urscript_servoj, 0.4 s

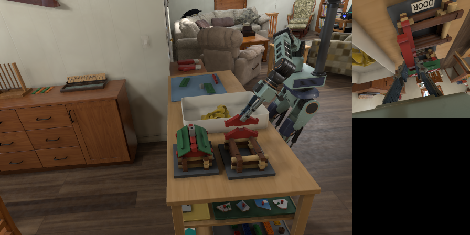R joints -48 64 31 45 113 -67 -97, 540 586 201, 60 1 -80, 0 100 1, 22. Torso joints 389. Base. Camera 849 1548 764, 2 -87 -49, -100 3 -9
servoj([-0.8433, 1.1123, 0.5428, 0.7935, 1.9803, -1.1704, -1.6934])
rq_move(214)
set_torso([0.389])
set_base([0.000, 0.000, 0.0000])

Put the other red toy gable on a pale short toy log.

servoj([-0.8467, 1.1189, 0.5462, 0.7763, 1.9861, -1.1825, -1.7077])
rq_move(255)
set_base([0.000, 0.038, 0.0001])
